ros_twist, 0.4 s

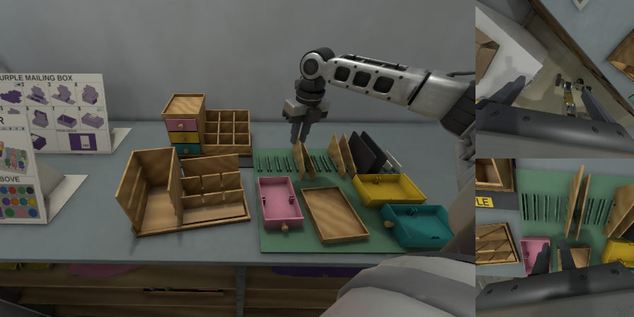R 438 -434 1005, 0 1 -100, -22 -97 -1, 19. L 401 339 1158, 0 0 -100, 0 -100 0, 110. Base. Head -30 41. Camera 113 -42 1343, 65 -37 -66, -49 -87 0

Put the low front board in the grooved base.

right_twist: {linear: {x: 0.022, y: -0.173, z: -0.124}, angular: {x: 0.00, y: 0.00, z: -0.58}}
right_gripper: {position: 0.019}
left_twist: {linear: {x: 0.000, y: 0.000, z: 0.000}, angular: {x: 0.00, y: 0.00, z: 0.00}}
left_gripper: {position: 0.110}
cmd_vel: {linear: {x: 0.000, y: 0.000}, angular: {z: 0.000}}
head: {pan: 0.00, tilt: 0.00}
